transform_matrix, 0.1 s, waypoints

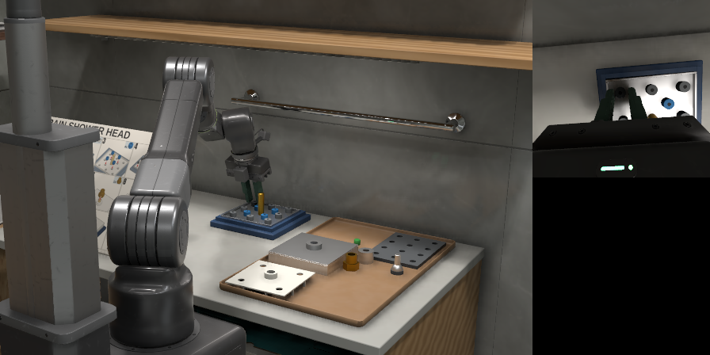R 793 280 48, 31 0 -95, 2 -100 1, 22. Base. Camera -892 -849 677, 81 52 -27, 55 -84 1
matrix: 0.951 0.019 0.308 0.793 0.020 -1.000 -0.001 0.280 0.308 0.007 -0.952 0.048; gripper: 0.022
base: 0.000 0.000 0.000

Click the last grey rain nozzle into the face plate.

matrix: 0.951 0.019 0.307 0.793 0.018 -1.000 0.004 0.279 0.307 0.002 -0.952 0.072
base: 0.000 0.000 0.001
